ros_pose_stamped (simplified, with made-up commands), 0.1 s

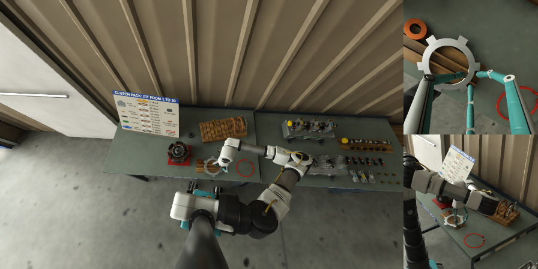R 313 -90 24, 0 -1 -100, 20 -98 1, 33, tips 0 -23 199, 20 12 199, -20 11 199. Base. Camera 37 4 1122, 42 9 -91, 20 -98 0
pose: {position: {x: 0.3134, y: -0.0896, z: 0.0244}, orientation: {x: 0.995, y: 0.100, z: 0.000, w: 0.003}}
gripper: {position: 0.0334}
thumb: {thumb_x: 0.0000, thumb_y: -0.0231, thumb_z: 0.1992}
index: {index_x: 0.0199, index_y: 0.0115, index_z: 0.1992}
middle: {middle_x: -0.0204, middle_y: 0.0112, middle_z: 0.1991}
base: {forward: 0.0000, left: 0.0000, turn_left: 0.000}

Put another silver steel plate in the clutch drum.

pose: {position: {x: 0.3118, y: -0.0830, z: 0.0414}, orientation: {x: 0.995, y: 0.104, z: 0.000, w: 0.003}}
gripper: {position: 0.0383}
thumb: {thumb_x: 0.0000, thumb_y: -0.0271, thumb_z: 0.1991}
index: {index_x: 0.0229, index_y: 0.0135, index_z: 0.1992}
middle: {middle_x: -0.0234, middle_y: 0.0132, middle_z: 0.1991}
base: {forward: 0.0001, left: 0.0001, turn_left: 0.000}
